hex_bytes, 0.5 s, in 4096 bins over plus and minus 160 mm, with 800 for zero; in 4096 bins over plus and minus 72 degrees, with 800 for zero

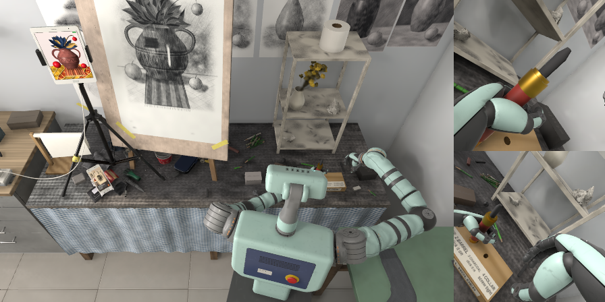R 592 1180 945, 0 100 0, -18 0 98, 35, tips 12 16 104, 20 63 105, 5 63 105. L 518 1279 990, 100 2 -6, -6 -8 -99, 0, tips 29 -43 96, 16 -30 77, 5 -32 68. Base. Camera 1382, 0 75 66, 100 0 0

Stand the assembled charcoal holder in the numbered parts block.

8008008008008008009288008008008008008008008008008008008008008008000007709A17F68065EC8657F95C78EC800800800
